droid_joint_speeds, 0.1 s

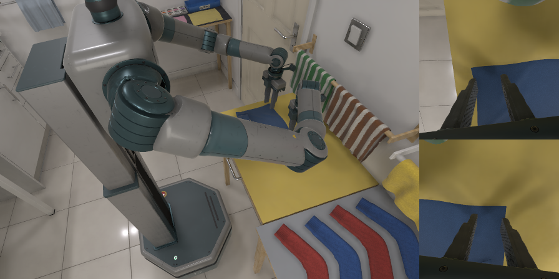R joints 57 11 -78 70 61 -84 64, 626 -19 797, -5 1 -100, -12 -99 0, 42. L joints 50 30 -65 80 58 -88 49, 627 216 798, -5 0 -100, 10 -100 0, 42. Torso joints 827. Base. Camera 132 -585 1641, 12 63 -77, 95 -30 -9

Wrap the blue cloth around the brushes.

[-0.05, -0.05, -0.01, -0.19, -0.05, 0.16, -0.17, 0.67, -0.01, -0.09, -0.03, -0.21, -0.06, 0.08, -0.14, 0.67, 0.000, 0.000, 0.000, 0.00]
